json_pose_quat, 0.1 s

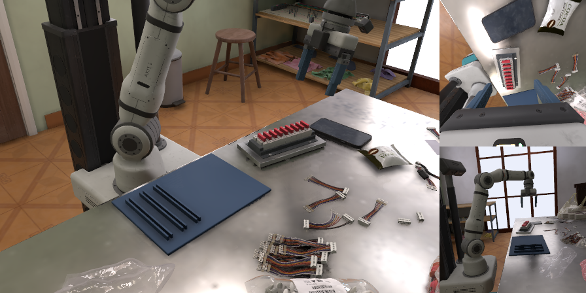R 440 244 917, -8 -26 -96, 96 -28 0, 91. Camera 871 -530 1271, -58 62 -52, 72 69 1
{"arm": {"position": [0.440, 0.244, 0.917], "rotation": [0.083, 0.793, 0.593, -0.111], "gripper": 0.091}}

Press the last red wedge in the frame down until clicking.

{"done": true}
